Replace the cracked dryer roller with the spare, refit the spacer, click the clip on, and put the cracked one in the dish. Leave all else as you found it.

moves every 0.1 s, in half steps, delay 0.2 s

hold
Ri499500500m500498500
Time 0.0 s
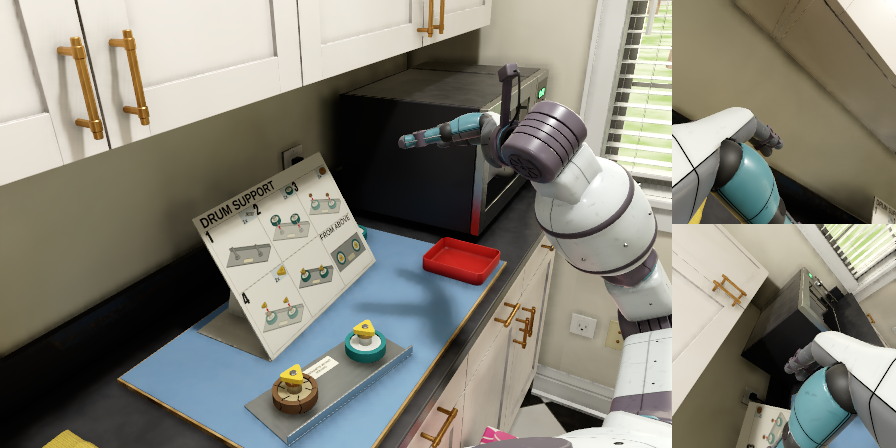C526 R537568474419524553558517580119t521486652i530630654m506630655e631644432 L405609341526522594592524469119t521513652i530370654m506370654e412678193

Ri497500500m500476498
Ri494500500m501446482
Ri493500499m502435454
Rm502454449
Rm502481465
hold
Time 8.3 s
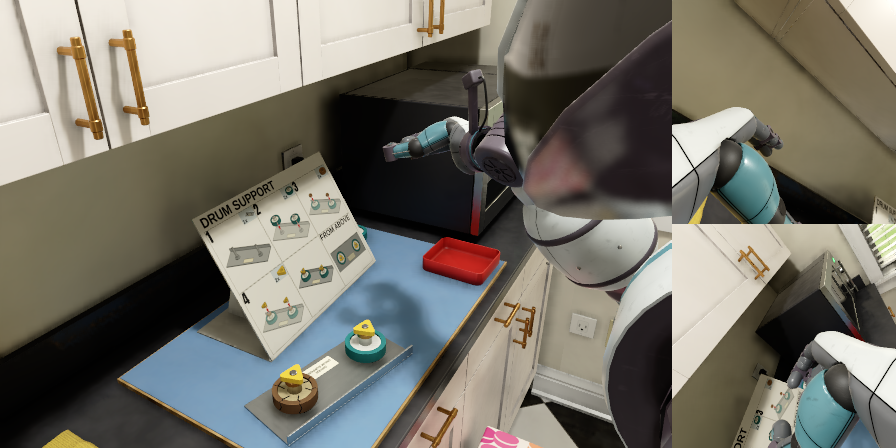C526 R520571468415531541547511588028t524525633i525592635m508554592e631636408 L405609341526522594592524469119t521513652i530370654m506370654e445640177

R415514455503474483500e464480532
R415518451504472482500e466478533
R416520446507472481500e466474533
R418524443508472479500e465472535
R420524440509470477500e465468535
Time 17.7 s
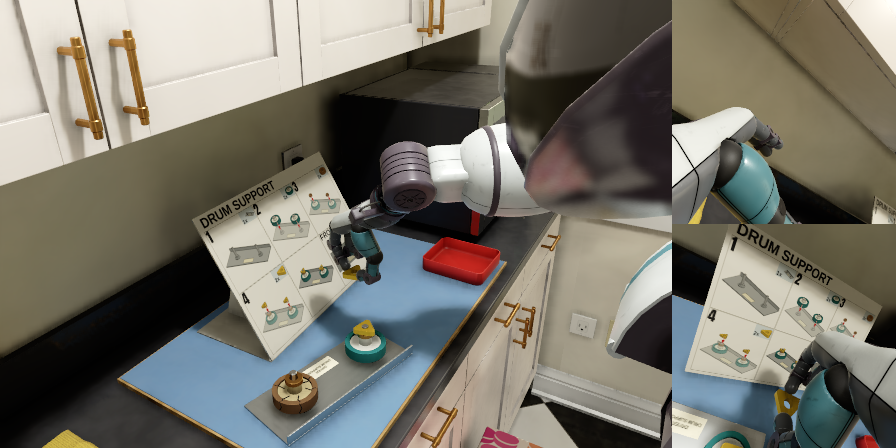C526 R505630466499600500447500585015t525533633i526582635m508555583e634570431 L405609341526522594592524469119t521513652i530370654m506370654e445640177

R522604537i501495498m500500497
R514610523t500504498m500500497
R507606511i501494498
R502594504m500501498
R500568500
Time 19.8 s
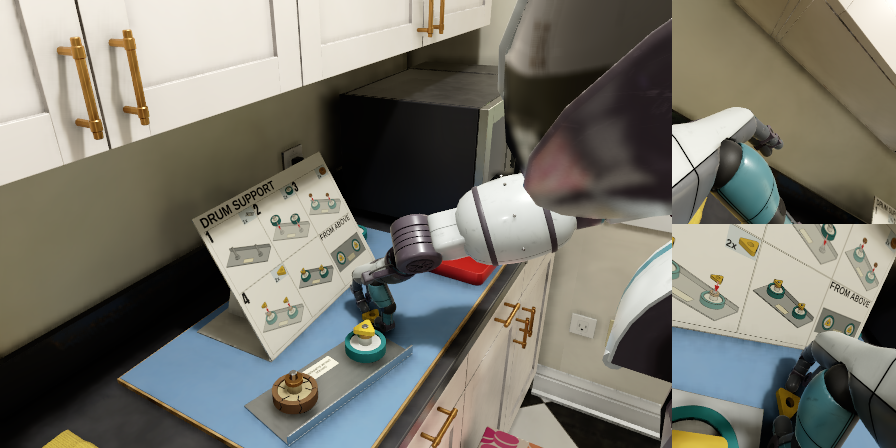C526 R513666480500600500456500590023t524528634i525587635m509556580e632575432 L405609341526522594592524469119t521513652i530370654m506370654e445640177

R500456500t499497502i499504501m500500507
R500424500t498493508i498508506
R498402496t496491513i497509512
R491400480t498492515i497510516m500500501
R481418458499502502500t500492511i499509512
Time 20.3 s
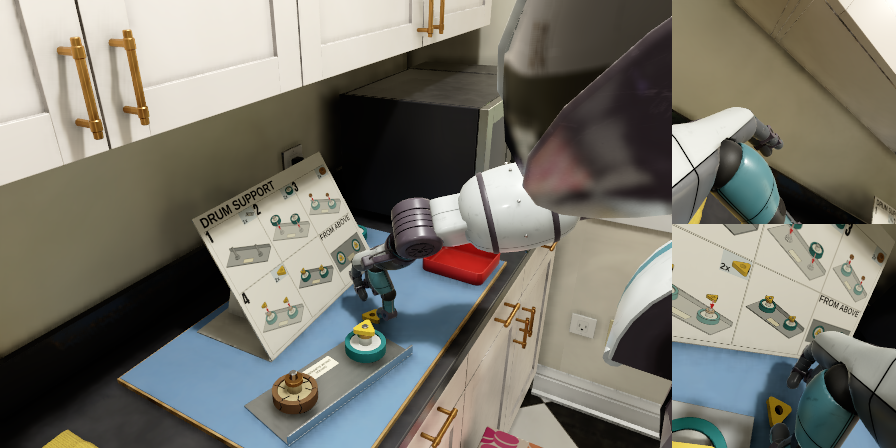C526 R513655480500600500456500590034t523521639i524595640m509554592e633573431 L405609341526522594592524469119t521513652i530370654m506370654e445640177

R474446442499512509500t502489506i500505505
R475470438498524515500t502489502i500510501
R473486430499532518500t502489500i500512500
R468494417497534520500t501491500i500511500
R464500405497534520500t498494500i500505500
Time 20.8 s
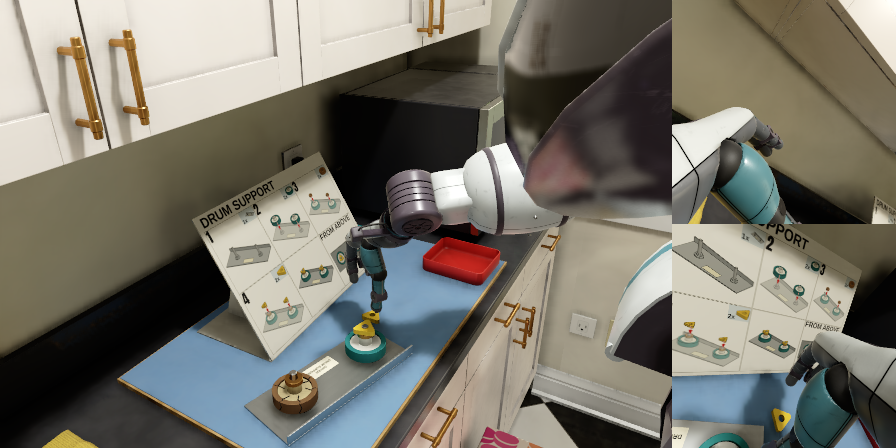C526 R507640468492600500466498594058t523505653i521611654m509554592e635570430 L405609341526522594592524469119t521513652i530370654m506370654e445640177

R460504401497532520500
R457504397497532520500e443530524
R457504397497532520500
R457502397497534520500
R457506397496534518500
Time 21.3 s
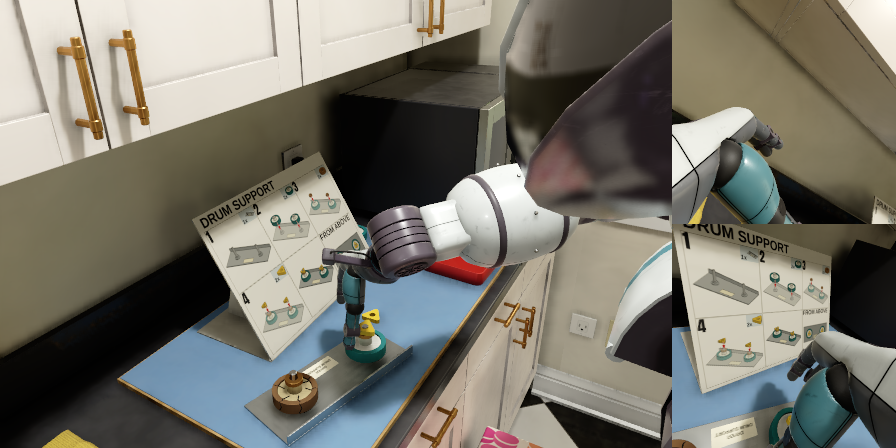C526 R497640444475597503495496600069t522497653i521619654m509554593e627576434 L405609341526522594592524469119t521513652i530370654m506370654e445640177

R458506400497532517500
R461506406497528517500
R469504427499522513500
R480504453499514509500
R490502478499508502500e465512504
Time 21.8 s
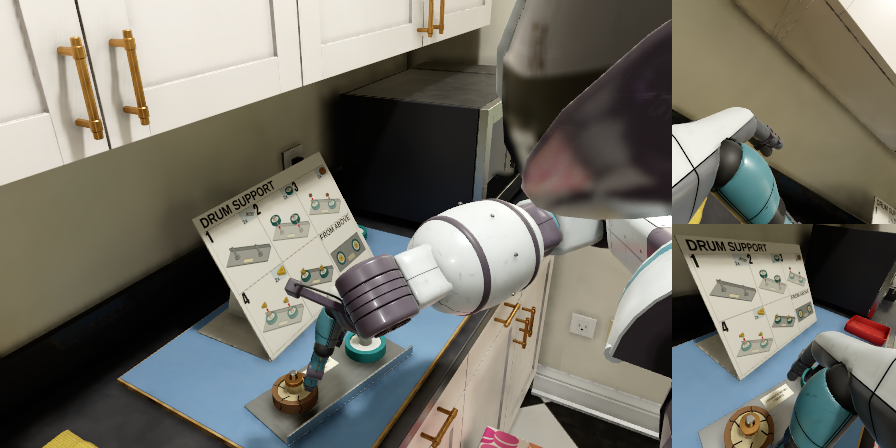C526 R486640420460591510522499598069t522497653i521619654m509554593e605589440 L405609341526522594592524469119t521513652i530370654m506370654e445640177

hold
hold
hold
hold
R483508508t500503500i500496500
R468518518t500505500i500494500
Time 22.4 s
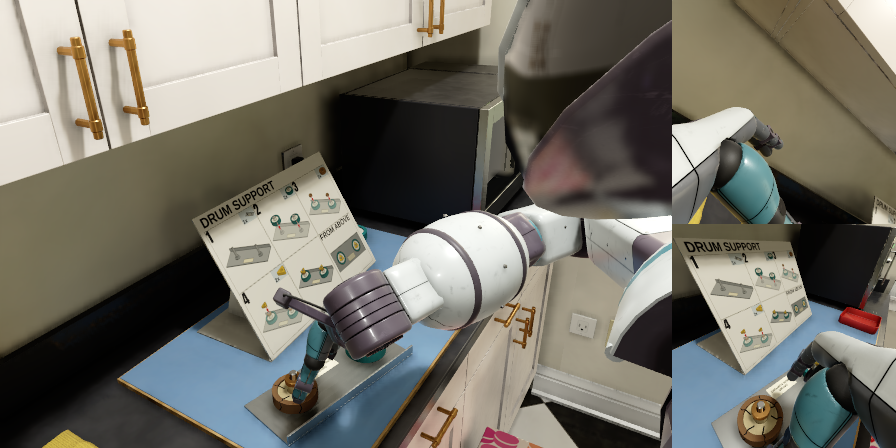C526 R485641416459591511527500596069t522497653i521619654m509554593e597593440 L405609341526522594592524469119t521513652i530370654m506370654e445640177

R459532524t500505500i500494500
R463544522t500505500i500494500
R477554514t500505500i500494500
R491554506t500505500i500494500
R499544502t500505500i500494499
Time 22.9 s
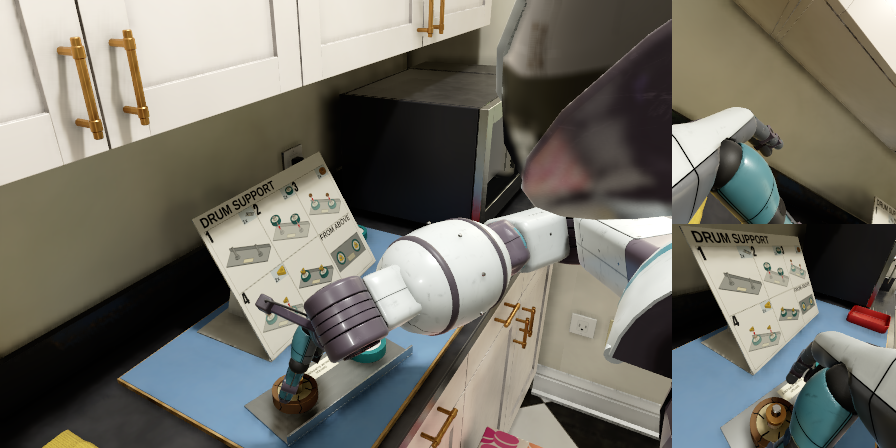C526 R478646420460591511527500596060t522503653i521611654m509554593e592597440 L405609341526522594592524469119t521513652i530370654m506370654e445640177

R501532498t499505500i500494495e501506498
Rt500504500i501494492
R500506500t500504498i500499500
Ri500498501
Rt500506501i501492501m500500499
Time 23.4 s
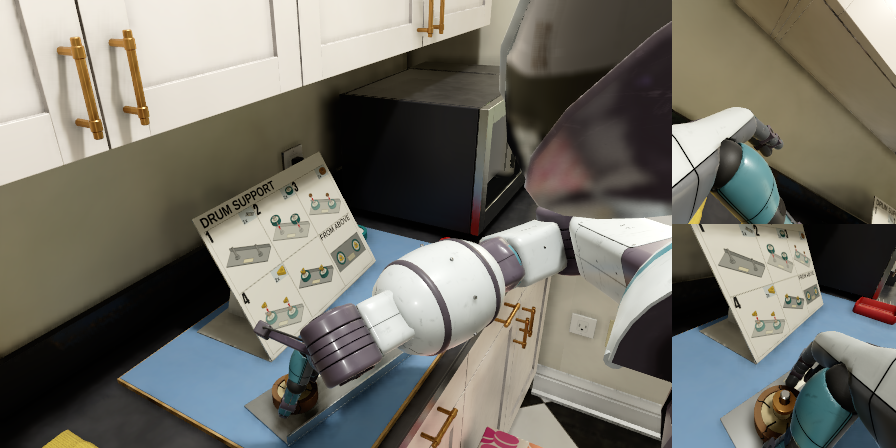C526 R477656421459591511527500596048t521510653i522602649m509554593e592600439 L405608341526522594592524469119t521513652i530370654m506370654e445640177

Rt500512501i502484498m500499496
Rt501517500i502482497
Rm500500496
R498488499t500518499i502483495m500500496
R498468499m500500496
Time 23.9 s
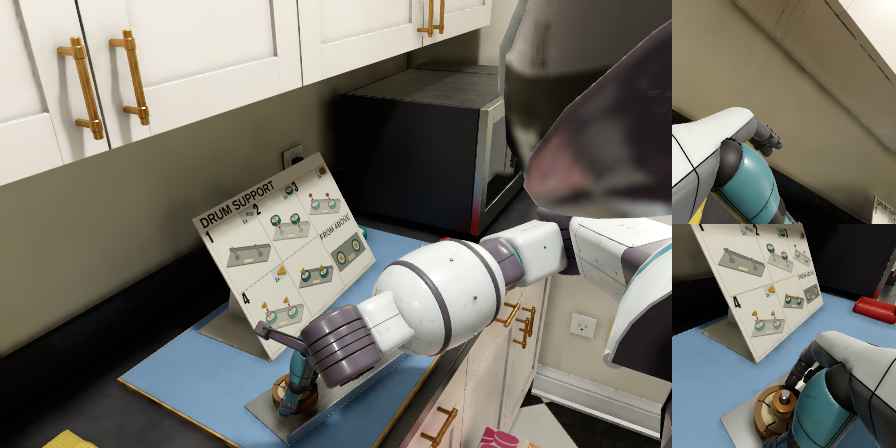C526 R477656421459591511527500596045t522511653i522601650m509554589e592600439 L405609341526522594592524469119t521513652i530370654m506370654e445640177

R498444499m500500496
R501430498
R501424498t501518499m500500496e498470508
R503424499e495468509
R511432513e512466507
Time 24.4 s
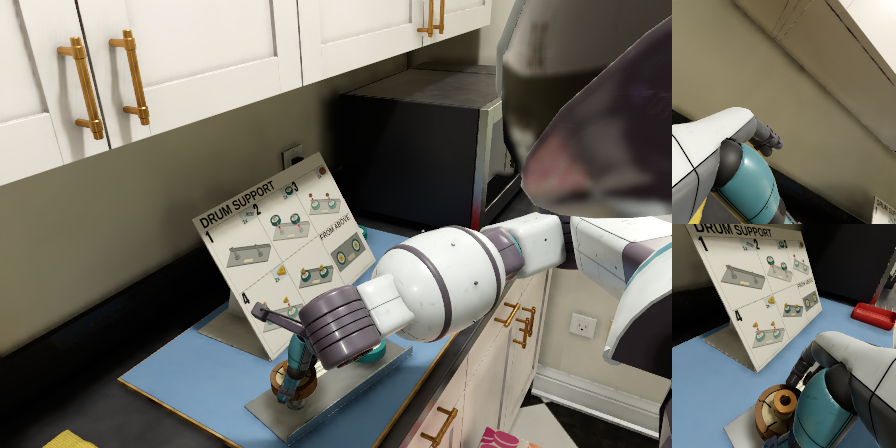C526 R476647421459591511527500596045t521511653i522600648m509554583e592597440 L405609341526522594592524469119t521513652i530370654m506370654e445640177

R527446533t502519499m500501498e543464503
R547462554500498500500e582454496
R566482573500496500500e612446486
R576502583500496500500
R578510587500496500500
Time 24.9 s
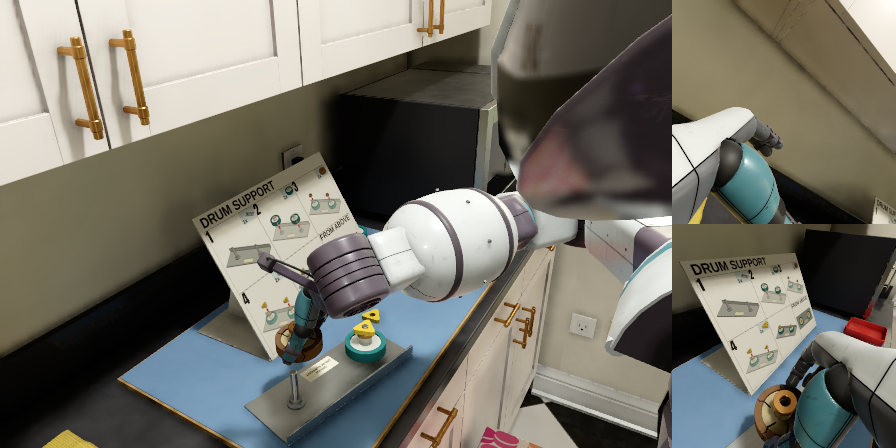C526 R481632426459591511527500596046t521511653i522600648m509555579e599588441 L405608341526522594592524469119t521513652i530370654m506370654e445640177

R576514586500496500500
R575514585500496500500
R575514585
R576514586501496503500
R577516584
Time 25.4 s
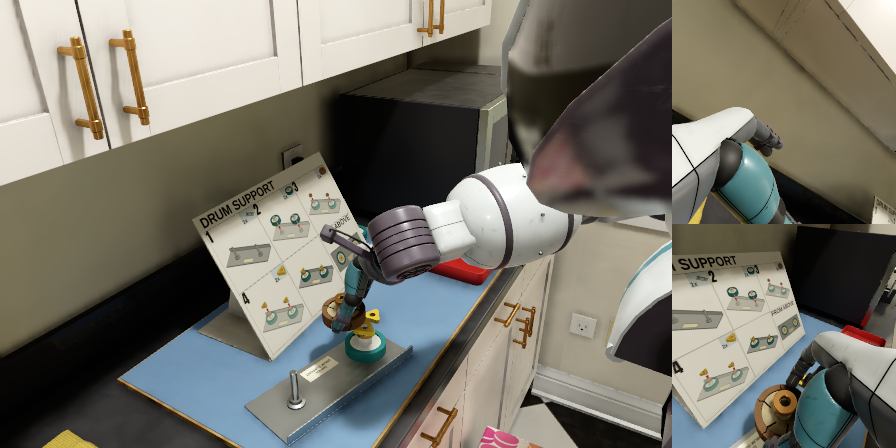C526 R500634447459591510523500597046t521511653i522600648m509555579e628575433 L405609341526522594592524469119t521513652i530370654m506370654e445640177

R579516586500496500500
R577518584e562456460
R575516585500496500500e554466461
R575520585
R575528585500496500500
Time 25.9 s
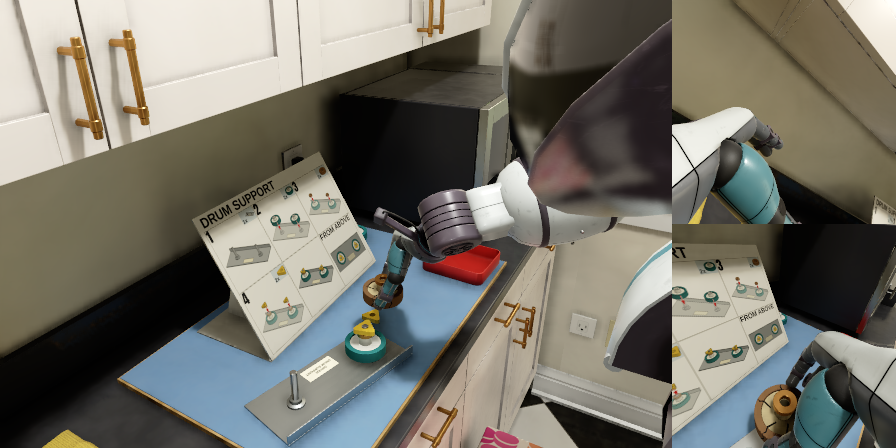C526 R519638468459591508520500598046t521511653i522600648m509555579e647562423 L405609341526522594592524469119t521513652i530370654m506370654e445640177

R569538579501496503500
R562560568
R547574550
R528576531
R511564513
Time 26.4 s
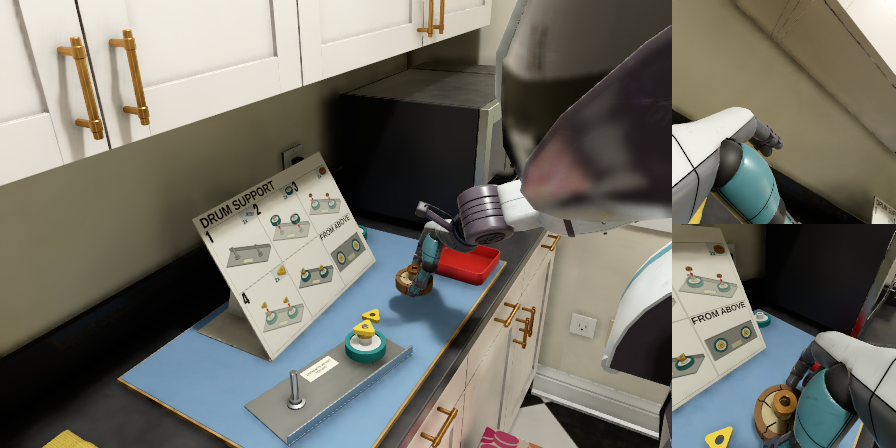C526 R537646488458590507517500599046t521511653i522600648m509555579e654556417 L405609341526522594592524469119t521513652i530370654m506370654e445640177

R502544504501500498500
R500524500
hold
hold
hold
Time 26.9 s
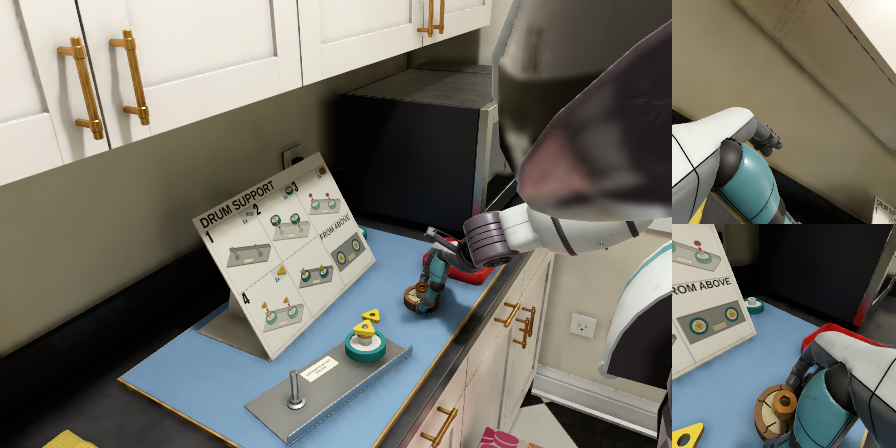C526 R540660492458591507516500599046t522511653i522600648m509555579e652559419 L405609341526522594592524469119t521513652i530370654m506370654e445640177

hold
R498504499t502509500i501492499
R498506499t500501500i500500501
Rt500500501i500500501
Rt500499500i500500502
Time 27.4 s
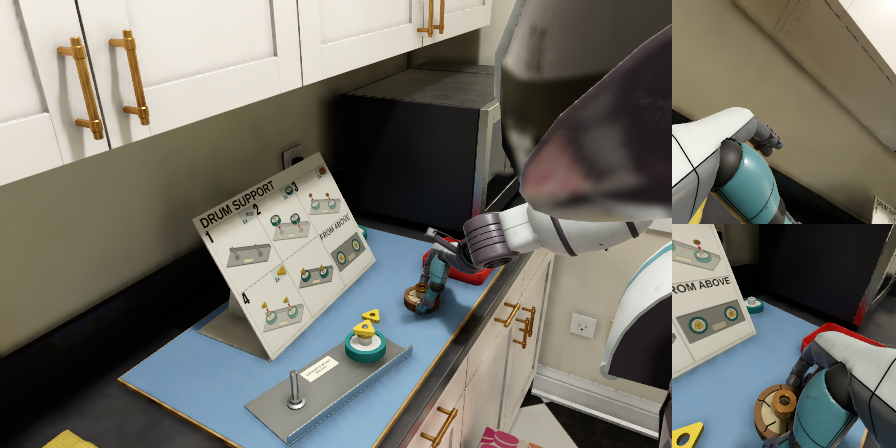C526 R540660492458591507517500599046t523511653i522600648m509555579e652559419 L405609341526522594592524469119t521513652i530370654m506370654e445640177

Ri500500503
Rt500499500i500500504
Rt500495500i501500504m500500501
Rt499494500i500507504m500499507
Rt499497500i500509503m500500507
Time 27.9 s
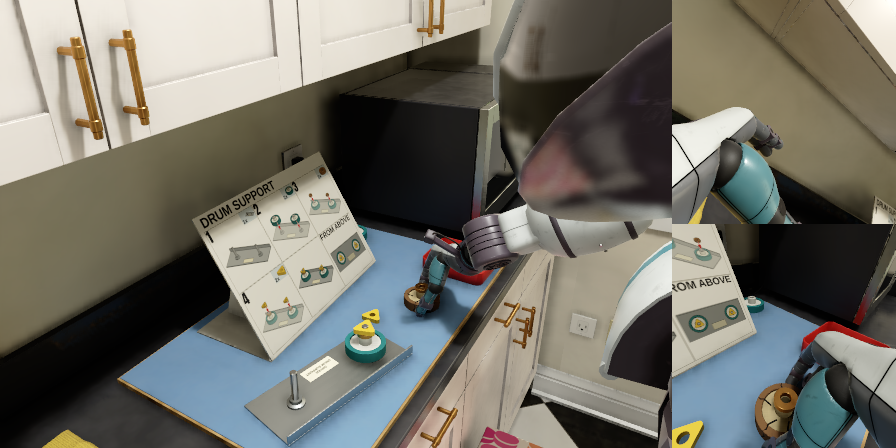C526 R540660492458591507517500599050t523509653i521603653m509555579e651559420 L405609341526522594592524469119t521513652i530370654m506370654e445640177

Rt499500500i500505501m500500508
R500488500t500504500i500495499m500500508
R500466500t500507500i500495499
R502436501t500508497i500495498
R502414501t501510491i500494493
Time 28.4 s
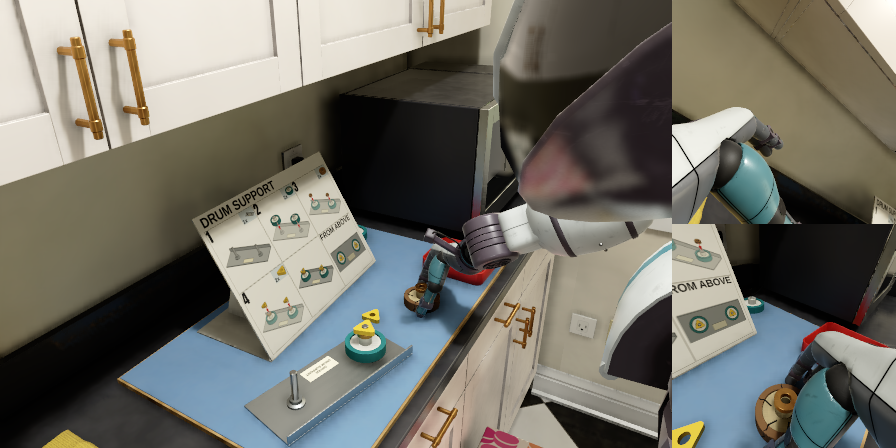C526 R540659492458591507517500599053t522507653i522607655m509554591e652559419 L405609341526522594592524469119t521513652i530370654m506370654e445640177

R503412518t502511483i501491487e520482482
R509432547499498502500t502509483i502491484e511492490
R515460579500494504500t501504490i503492487e500500500
R520488601499492509500t500504496i501497494e490506508
R520502613501490510500i500501501e483516516
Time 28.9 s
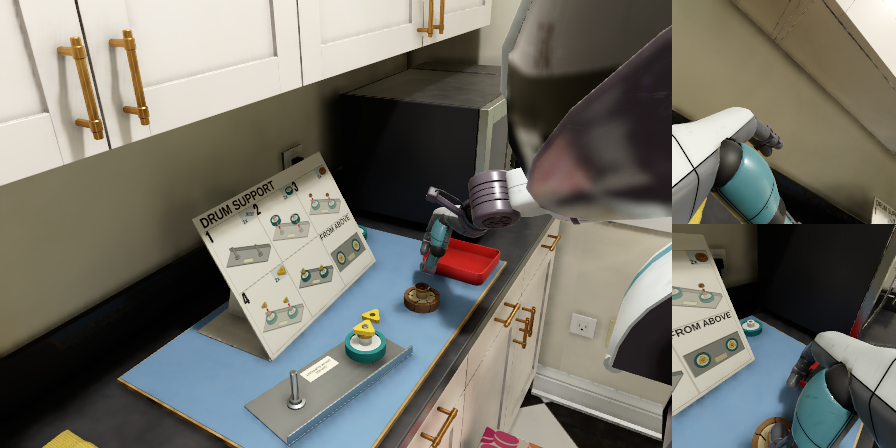C526 R542640498458590507516500599030t524523635i524594639m509554593e656554416 L405608341526522594592524469119t521513652i530370654m506370654e445640177

R521514616501490510500t500506498i500498500m500500499
R514516616503490511500t500499500i500498499m500501500
R505520615503492511500t501500500i501497498
R491522614503492511500t500498500i500500499m500500501
R475522614502494508500
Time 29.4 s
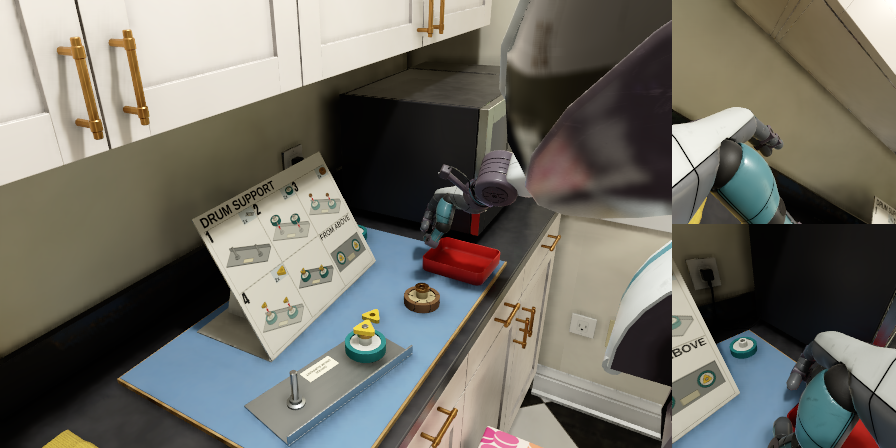C526 R546642525450587503507501600025t524527633i525590635m509554592e651559420 L405609341526522594592524469119t521513652i530370654m506370654e445640177

R458522608501496505500
R438520598
R424520587
R411518577
R405518568504502500500e379556537
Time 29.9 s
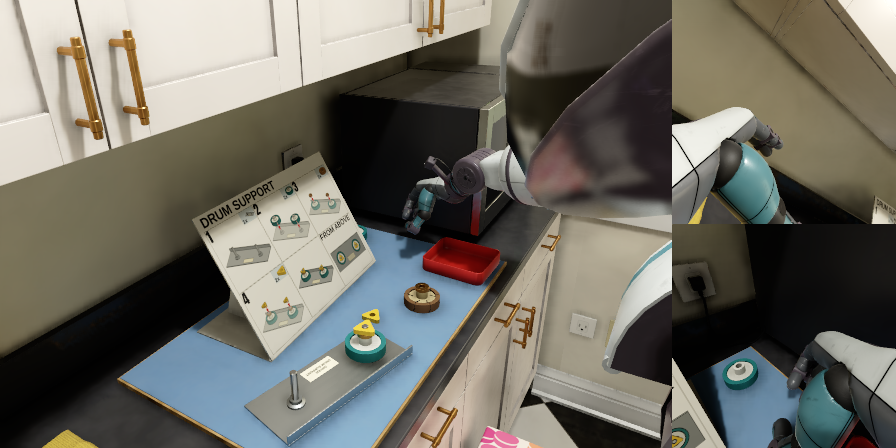C526 R537646551445584500502502600026t524526633i525590635m509554593e632574432 L405609341526522594592524469119t521513652i530370654m506370654e445640177

R403516563
R413514555
R431510540
R457508525
R481504512
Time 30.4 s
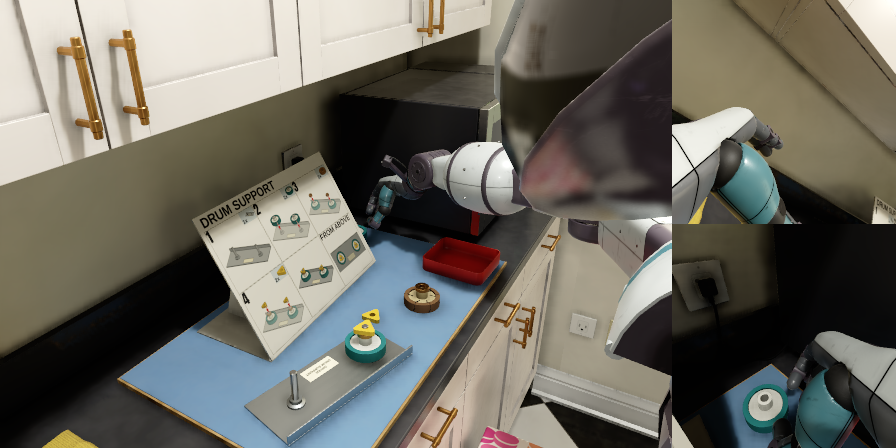C526 R515650567445583500502501600026t524526633i525590635m509554593e602588440 L405609341526522594592524469119t521513652i530370654m506370654e445640177

R495502504
hold
hold
hold
hold
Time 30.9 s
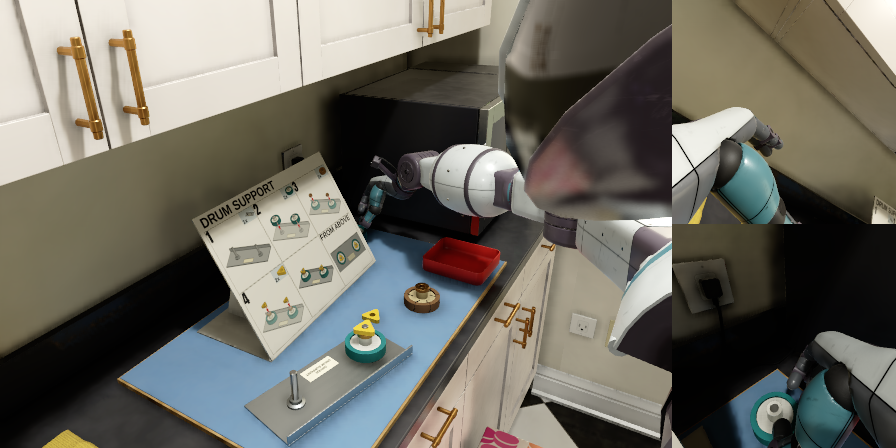C526 R512651569445583502503500600026t524526633i525590635m509554593e593590441 L406608341526522594592524469119t521513652i530370654m506370654e445640177

R484506507t500503500i500497500
R470514515t500505500i500495500
R464530513
R475540510t500503500i500495500
R487536506501500498500i500495500
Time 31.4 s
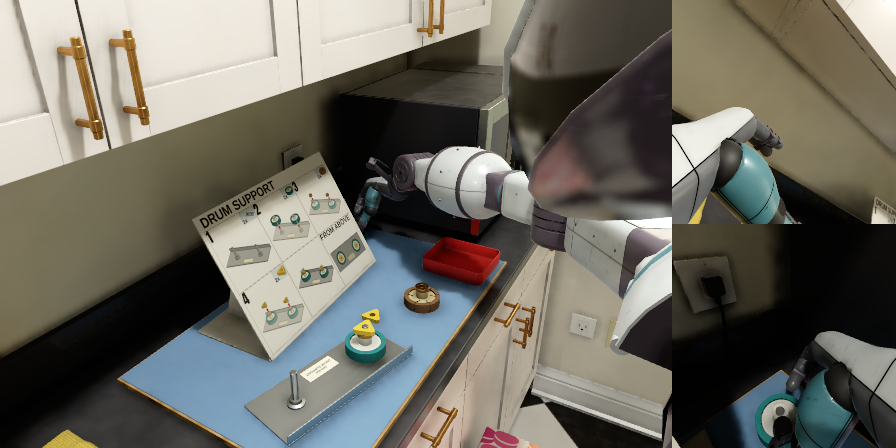C526 R508653571445583501503500600020t524529633i525587635m509554593e588592442 L406608341526522594592524469119t521514652i530370654m506370654e445640177

R498524503t500502500
R500512500t500502500i501495500
Rt500503500i500495500
Rt500503500i501495500
R500500500t500504500i501495500
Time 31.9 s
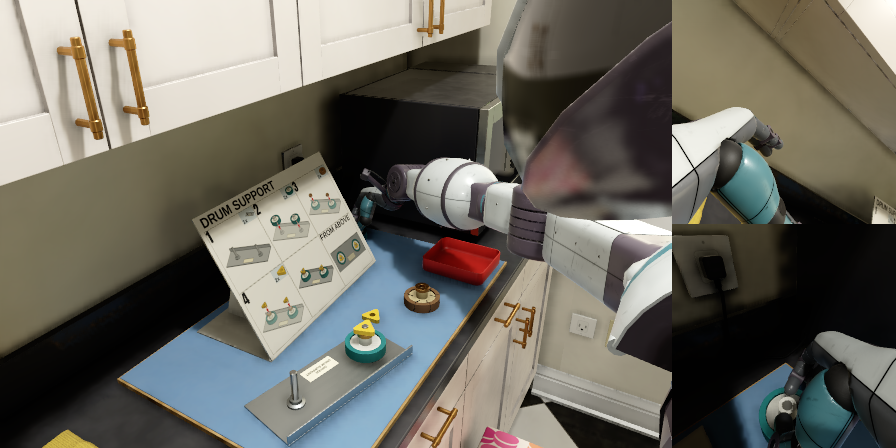C526 R506660572445584501503500600013t524533633i526579635m509554593e579596441 L405608341526522594592524469119t521513652i530370654m506370654e445640177

Rt500499500i501495500
Rt500501499i500499499m500500499
Rt500505498i500496498m500500496
Rt501510496i501493496
Rt501509497m500500496
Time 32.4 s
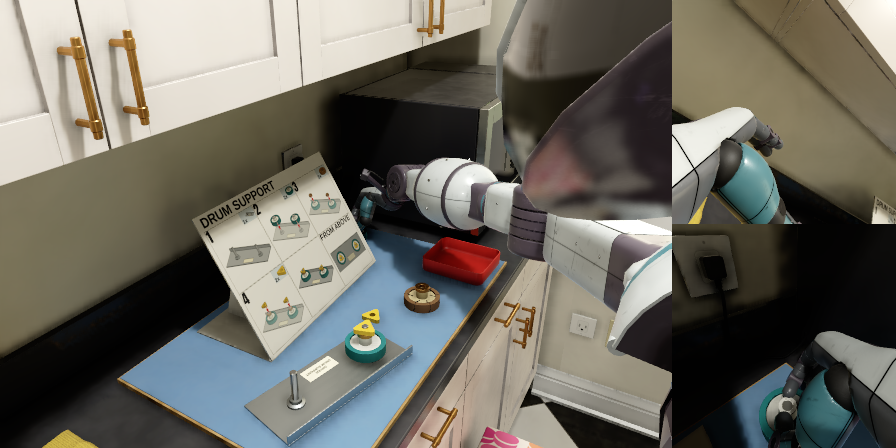C526 R506659572446584501503500600010t524535633i527575635m509554592e580596441 L405609341526522594592524469119t521513652i530370654m506370654e445640177

R500488500t501510497i502490496m500500496
R503466499m500500496
R517450492t501511497m500500496
R543448475t501511496i502490495m500500496e599460502
R573460458
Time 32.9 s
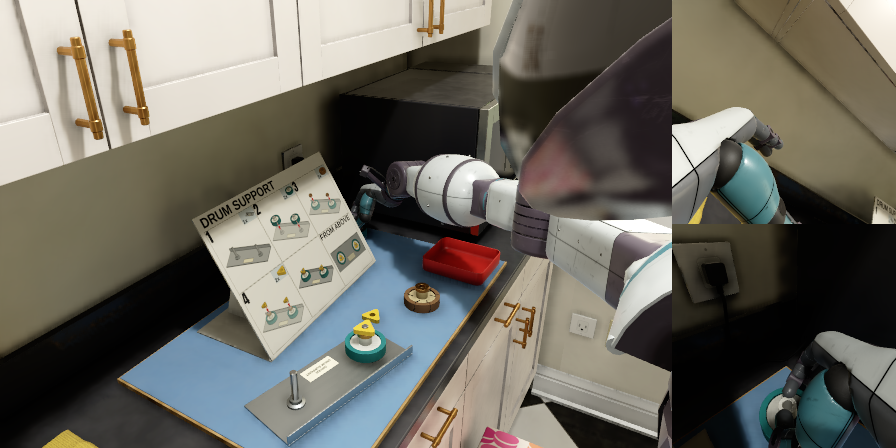C526 R506656572445584502503500600007t524537633i527574635m509554585e581595441 L405609341526522594592524469119t521513652i530370654m506370654e445640177

R592470446m500500496
R598482438
R599488436
R595492429i501489495m500501498
R586492421
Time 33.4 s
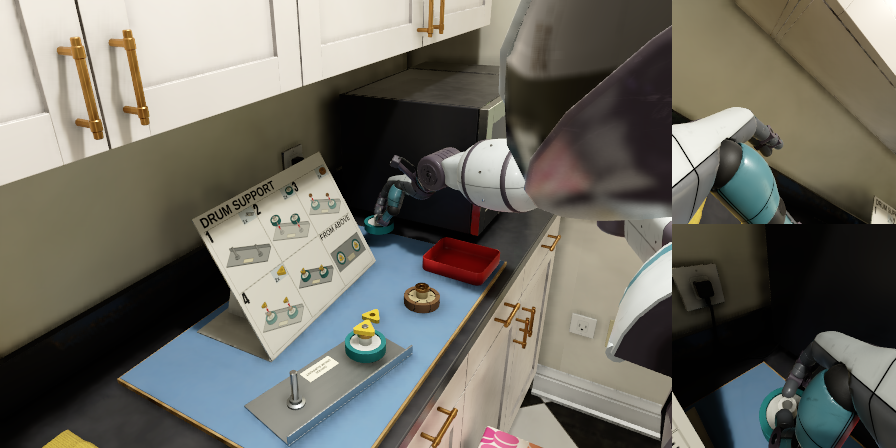C526 R525648561446584503503499600007t525537633i527575636m509555580e612584439 L406608341526522594592524469119t521513652i530370654m506370654e445640177

R570490407
R552490396497496501500
R527490390497488501500
R503490387497478501500
R481492388497472501500
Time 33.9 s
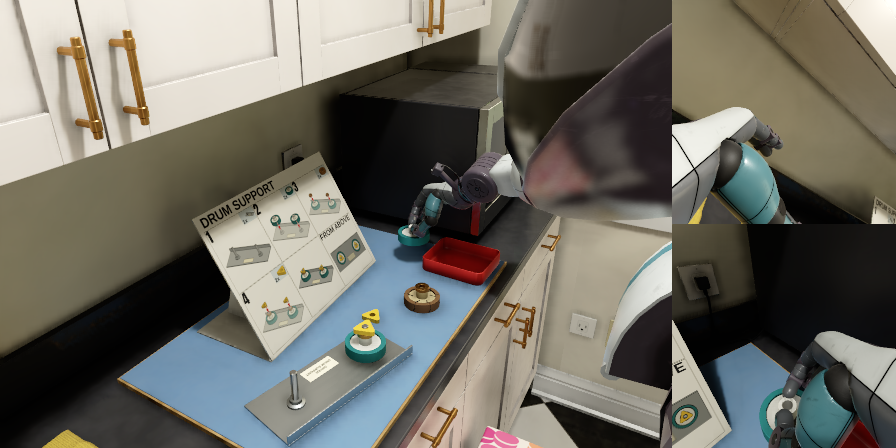C526 R542645539446584502502499600007t525537633i527575636m509556578e639569428 L406608341526522594592524469119t521513652i530370654m506370654e445640177

R464492389497472501500e533476476
R456492391497476501500e526486481
R452490394497478501500e518484485
R453494392497478501500e514486488
R449490392497478501500e511486490
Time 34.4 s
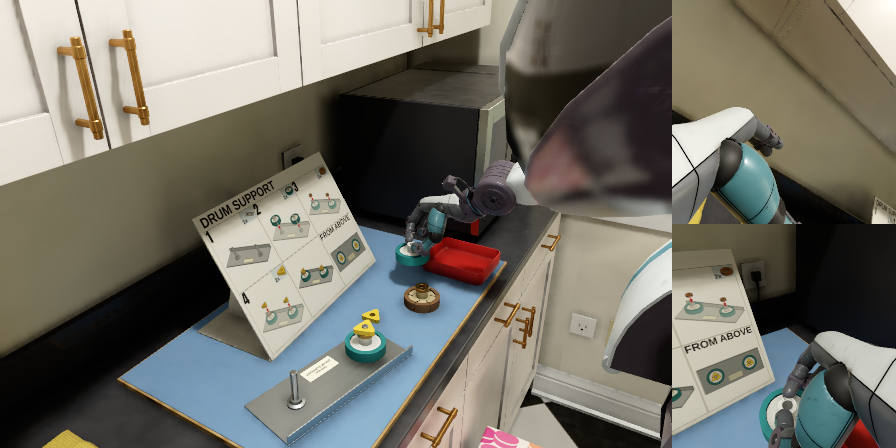C526 R536643512446584491482499598007t525537633i527575636m509556578e650559420 L405609341526522594592524469119t521513652i530370654m506370654e445640177

R451490393497478501500e511486490
R451494393498478499500e506492494
R451490395499478502500
R452492394499480502500
R452492394497480501500
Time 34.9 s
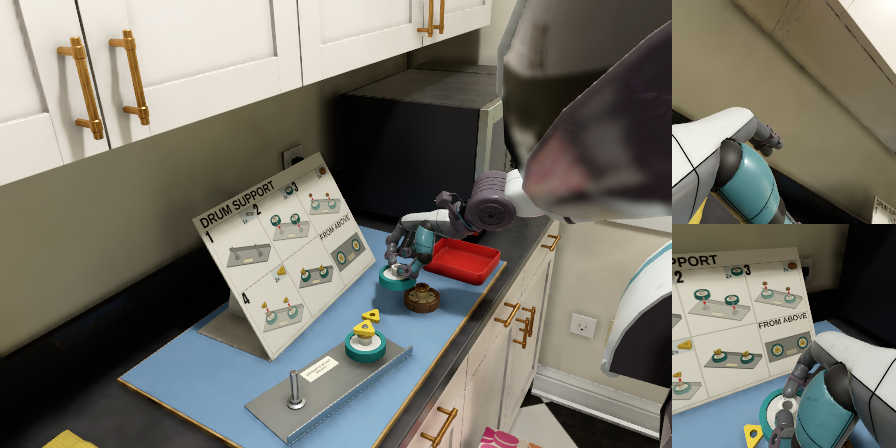C526 R524641485449584482465499594007t525537633i527575636m509556578e654556418 L405608341526522594592524469119t521513652i530370654m506370654e445640177

R451492393498478499500
R451492395500478500500
R451492395499480502500
R452490394499480502500
R452490394498480499500
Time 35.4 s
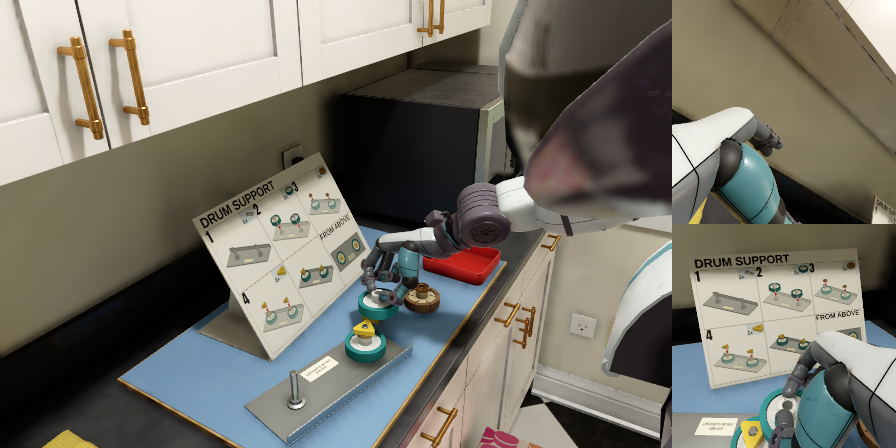C526 R512639458453584473450499586007t525537633i527575636m509556578e654555418 L405609341526522594592524469119t521513652i530370654m506370654e445640177

R452492394498478499500
R453494396497474501500
R454494399499474502500
R457498406500478500500
R463506419500484500500
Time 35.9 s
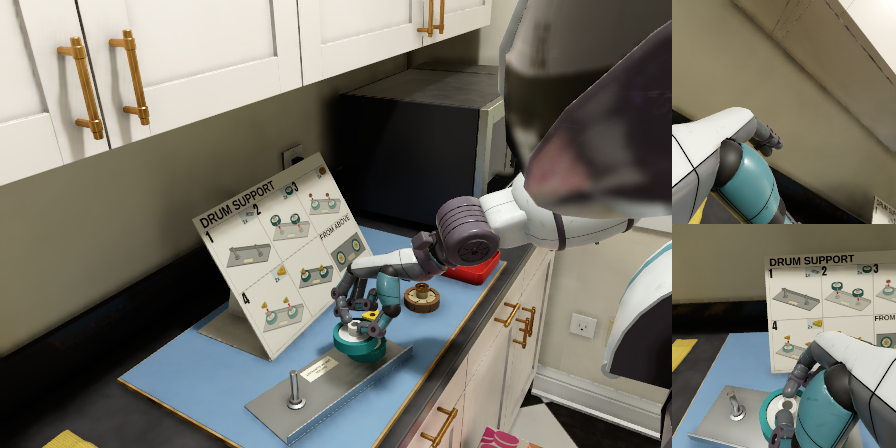C526 R500637432459584464434500575007t525537633i527575636m509556578e650559421 L405609341526522594592524469119t521513652i530370654m506370654e445640177

R471516436
R483518459
R493512481
hold
hold
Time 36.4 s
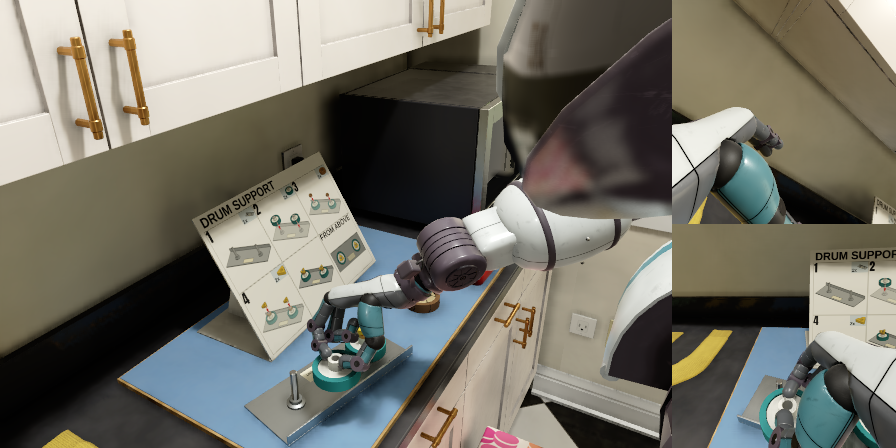C526 R492640416462584461428500569007t525537633i527575636m509556578e643565426 L405609341526522594592524469119t521513652i530370654m506370654e445640177

hold
R486480503
R470460510
R449440518499500502500
R437438523
R435460522501500503500
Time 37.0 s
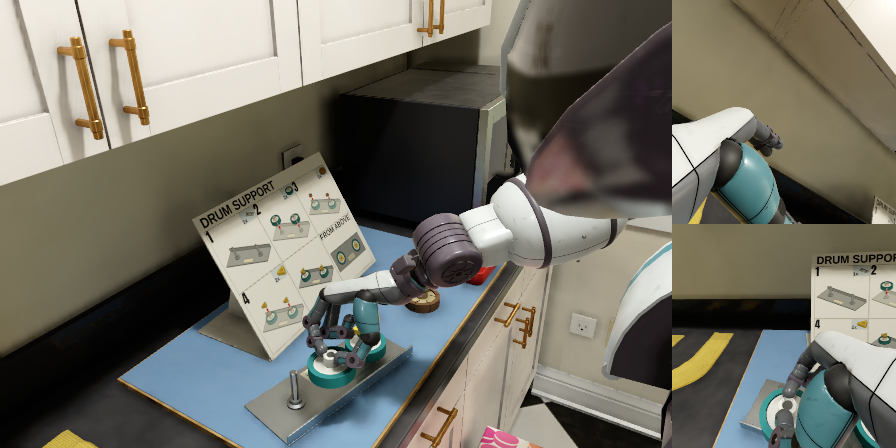C526 R490637416462584461428500569007t525537633i527575636m509556578e641566427 L405609341526522594592524469119t521513652i530370654m506370654e445640177

R443494517
R459538513
R476566509e471524513
R491568504
R497548501
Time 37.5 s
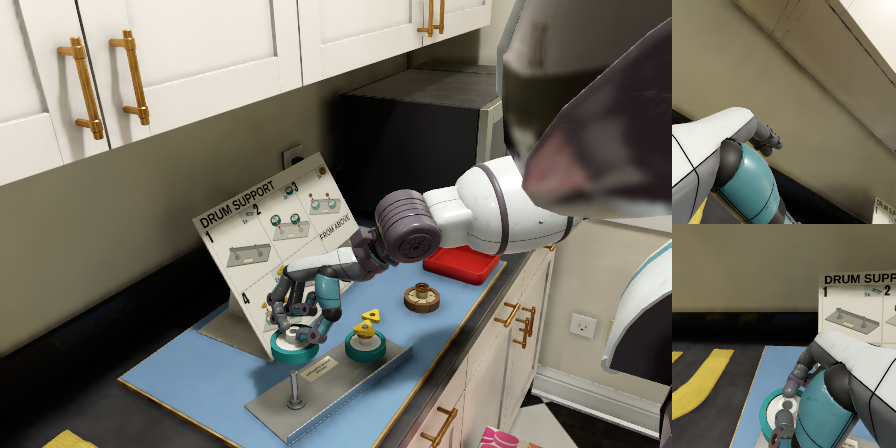C526 R476631421461583460427499569007t525537633i527575636m509556578e630575432 L405609341526522594592524469119t521513652i530370654m506370654e445640177

R501532498
R501524498
R500528500
R500542500
R500548500
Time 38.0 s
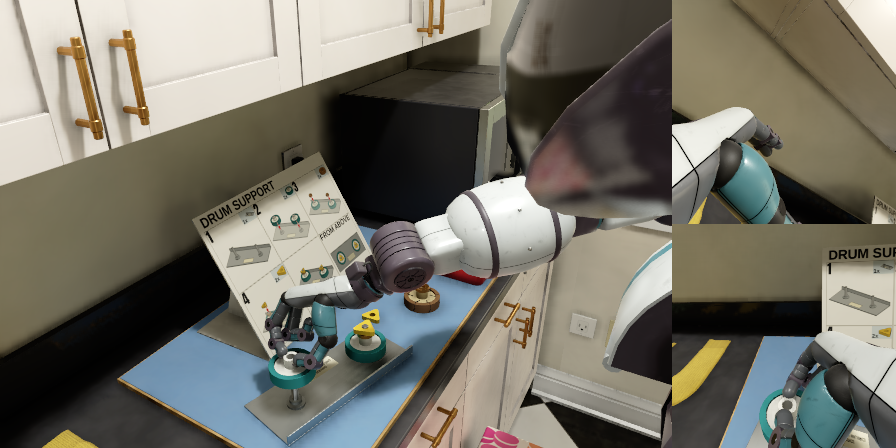C526 R474643421461583460428499569008t525537633i527574636m509556578e628578434 L405609341526522594592524469119t521513652i530370654m506370654e445640177

R500546500
R500538500
R499528502
hold
R500504500
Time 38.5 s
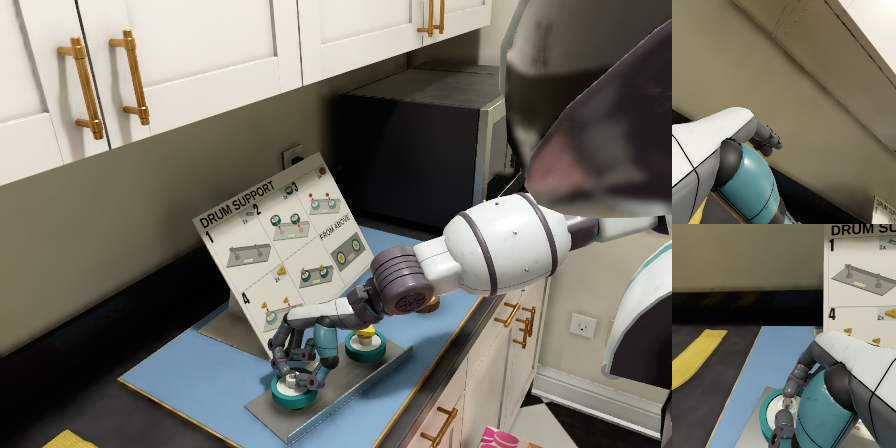C526 R475654421461583460428499569008t525537633i527574636m509556578e626581434 L405609341526522594592524469119t521513652i530370654m506370654e445640177

hold
hold
R497502501t500505498i501494497
Rt500501500i500499500
R500502500t500499500i500501500
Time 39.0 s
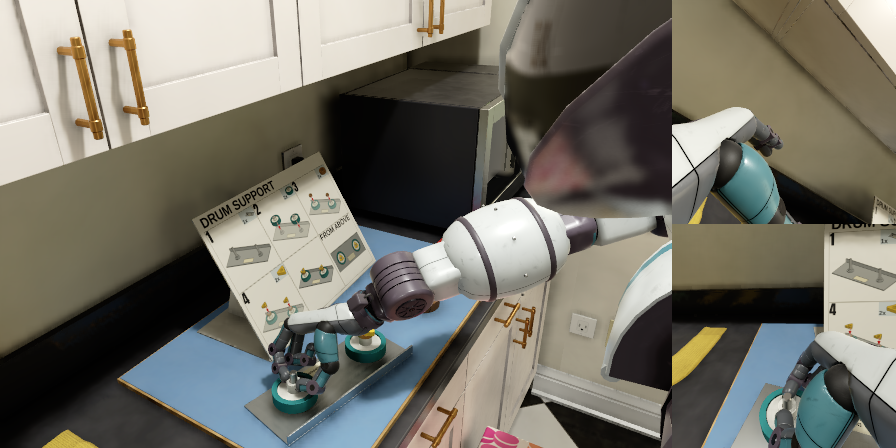C526 R475655421461583461428499569008t525537634i527574636m509556578e626582434 L405609341526522594592524469119t521513652i530370654m506370654e445640177

hold
Rt500499500i500501500
Rt500499500i500501500
Rt500494501i499506500m500500501
Rt500491501i498512499m500499507
Rt500493499i499510499m500498509
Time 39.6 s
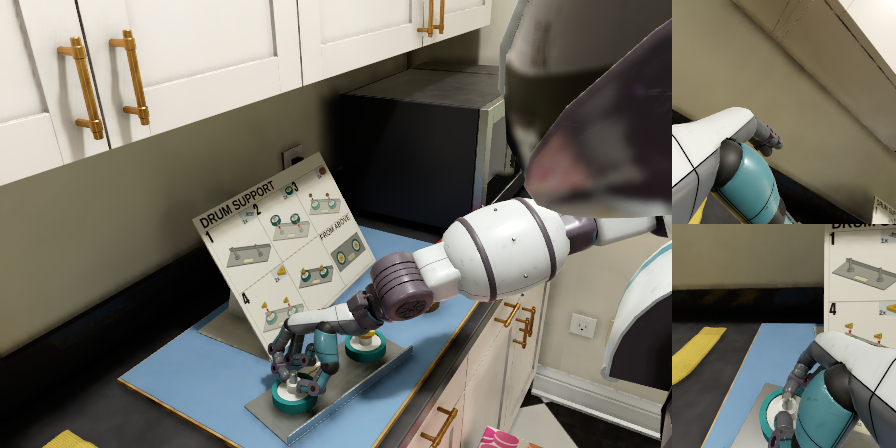C526 R475655421461583461428499569011t524535634i526576636m509556578e626582434 L405609341526522594592524469119t521513652i530370654m506370654e445640177

R500496500t500502499i500502500m500498509
R500476500t500501499i500501500m500500507
R499450502t500497500i500504500m500501505
R499422502t499493502i499507500
R505410503t500496501
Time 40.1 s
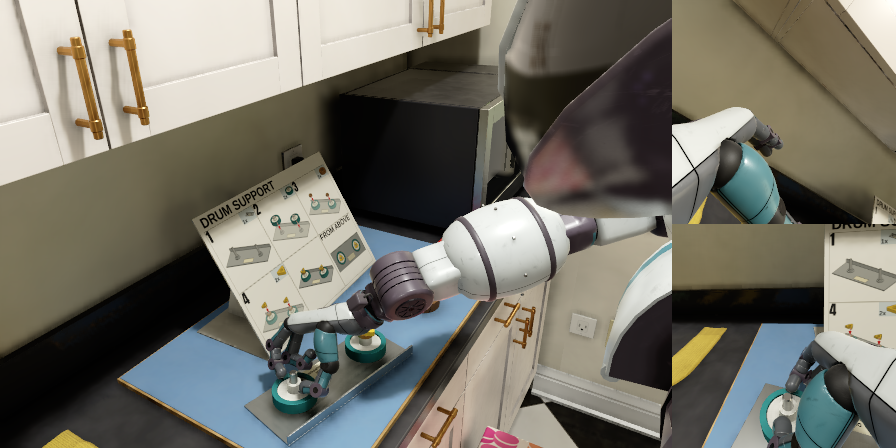C526 R474654421461583461428499569020t524529634i525586635m509553589e626581434 L405609341526522594592524469119t521513652i530370654m506370654e445640177

R519418519t500499499m500500501
R540444538499502497500
R557472556503510490500
R567492567510518483500
R573508572512520479500
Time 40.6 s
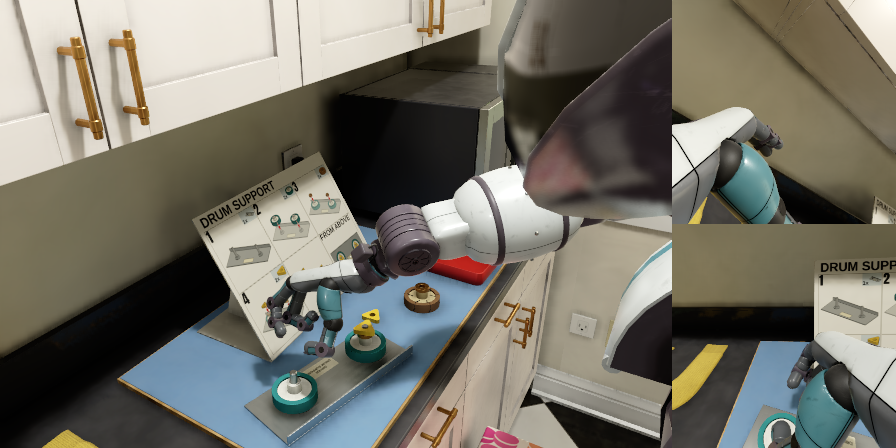C526 R478636425461584461428499570029t524524633i524592635m509554593e632574432 L405609341526522594592524469119t521513652i530370654m506370654e445640177

R574516575512518479500
R577520577511518481500
R576520579511518481500
R578520580511516481500e533484480
R577520577510516483500e529486480
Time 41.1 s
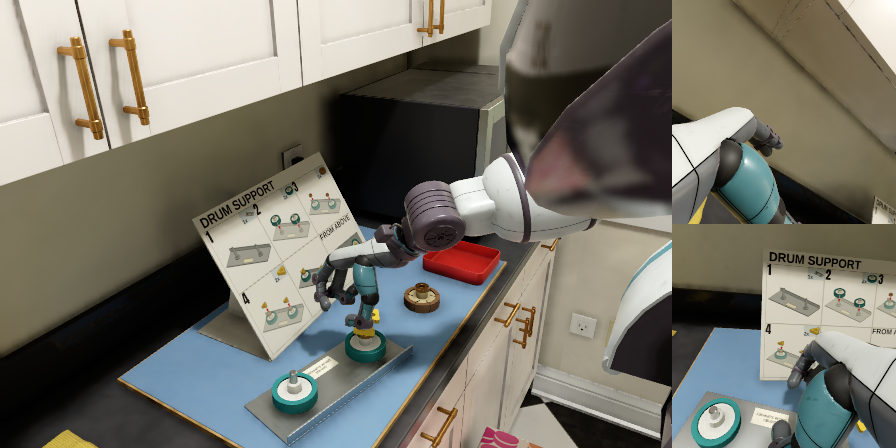C526 R496637443469592474440502580029t524524633i524592635m509554593e642565426 L405609341526522594592524469119t521513652i530370654m506370654e445640177

R576520579510516483500
R579522578511518481500
R575520576511518481500
R577522577511518481500
R574522575511518481500
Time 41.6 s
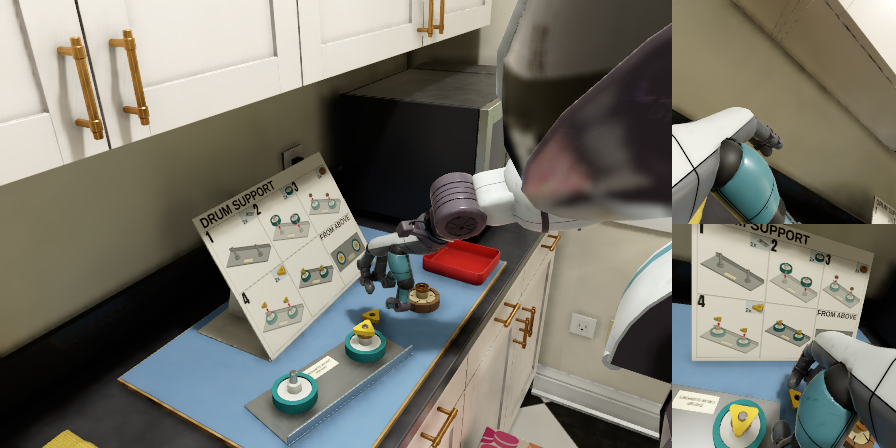C526 R517642463480597486452503588029t524524633i524592635m509554593e649560421 L405609341526522594592524469119t521513652i530370654m506370654e445640177

R572520574512520479500
R566520568512520479500
R559520561510516483500
R548520552507510488500
R541518541
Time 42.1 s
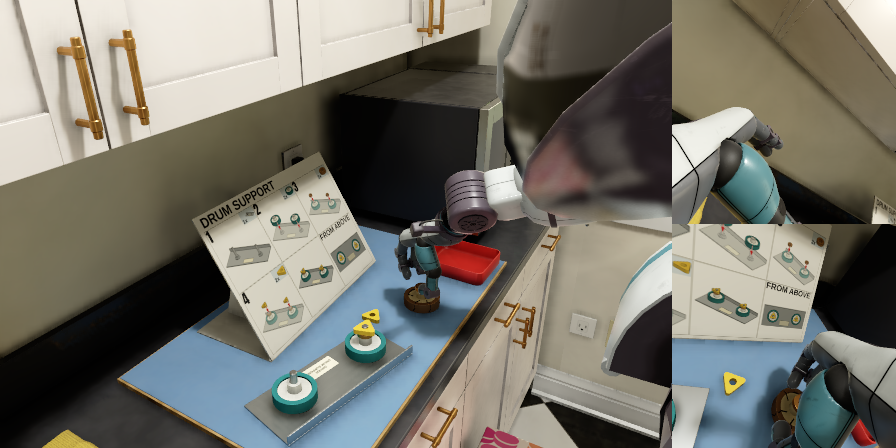C526 R536648482495600497468501595029t524524633i524592635m509554593e651558420 L405609341526522594592524469119t521513652i530370654m506370654e445640177

R523512523
R511504509
hold
hold
hold
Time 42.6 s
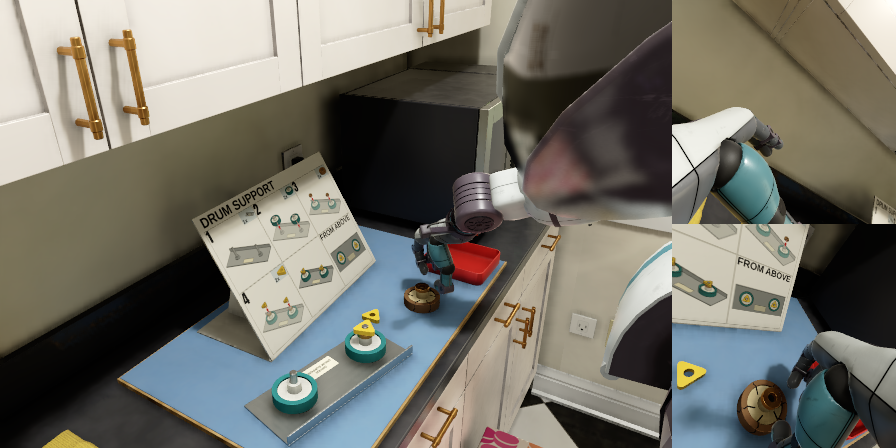C526 R545651491500600500472500596029t524524633i524592635m509554593e651557420 L405609341526522594592524469119t521514652i530370654m506370654e445640177

R485504505t500503500i500497500
R475508510t500505500i501495500
R473520509t500504500
R481530507t500504500i501495500
R492530502t500503500i500495500
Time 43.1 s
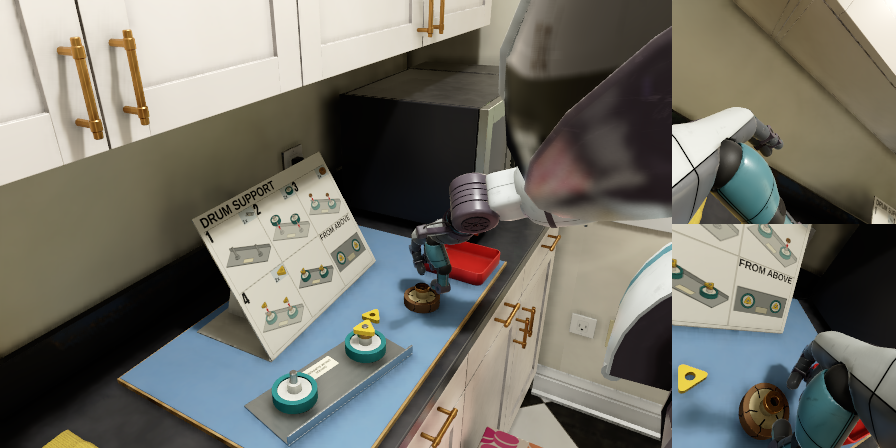C526 R542652491500600500472500596025t524526633i525590635m509554593e649559421 L406609341526522594592524469119t521514652i530370654m506370654e445640177

R497524501i500495500
R500512500t500502500i501495500
R500506500t500503500i501495500
Rt500503500i501495500
Rt500504500i500495500
